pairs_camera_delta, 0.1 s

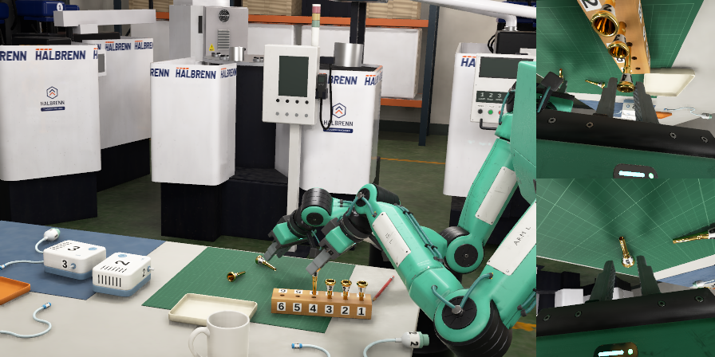R 16 194 1759, -47 61 64, -73 13 -67, 30. L 104 192 1498, -57 67 47, -49 18 -85, 23. Base. Camera 647, 3 -97 -24

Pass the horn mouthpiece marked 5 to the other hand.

R: position x=-2 y=+3 z=+3 rotation rx=+0.0 ry=+0.0 rz=+0.0 | L: position x=+0 y=+4 z=+3 rotation rx=-0.5 ry=-0.2 rz=+0.8 grip=-23 | base forward=+0 left=+0 turn_left=+0.0
